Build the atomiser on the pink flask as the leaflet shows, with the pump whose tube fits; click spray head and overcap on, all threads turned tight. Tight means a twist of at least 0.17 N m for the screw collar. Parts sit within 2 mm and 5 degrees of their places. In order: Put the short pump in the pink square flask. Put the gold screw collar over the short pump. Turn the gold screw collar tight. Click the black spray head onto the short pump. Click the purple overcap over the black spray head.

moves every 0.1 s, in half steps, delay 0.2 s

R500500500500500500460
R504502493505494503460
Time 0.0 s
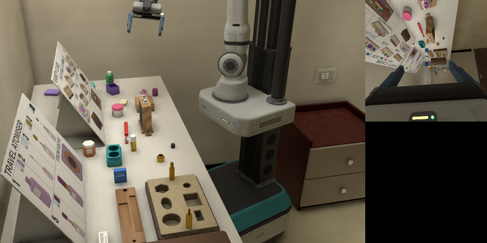C528 R463617645494562421600508499110e553553670

R511508481512482507460
R517514466524468514460
R524518454535454520460
R527518448538444526463
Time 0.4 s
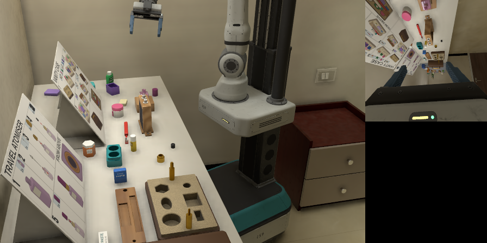C528 R464619642498566425599511508091e553553670

R524514449539440529500
R517508452538440530500
R515500453537440532500
R512494454533442535500
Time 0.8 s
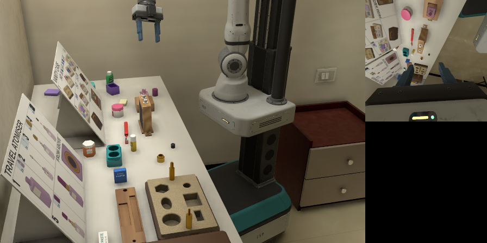C528 R469622632510585448584521550055e554553670

R508488454532442536500
R504482452529440539500
R503474446527440538500
R503466442526440540500
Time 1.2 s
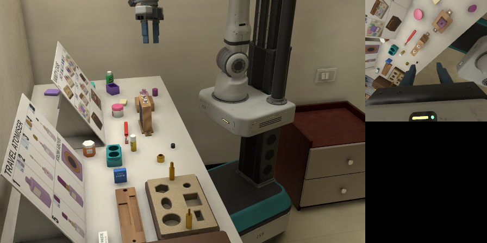C528 R471621622503596474550521584050e556553671

R501460436525440541500
R505454434522442542500
R506450432519446540500
R507456442514456533500
